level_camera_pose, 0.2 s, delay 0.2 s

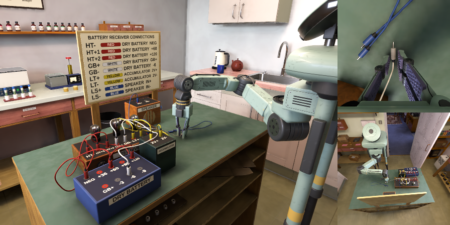R 65 462 965, -1 100 1, 91 1 -42, 18. Base. Camera 482, 0 35 94, 100 -1 0
R516616491499600501591501458018 B500500500

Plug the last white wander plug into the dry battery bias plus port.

R516616491499600501591501458000
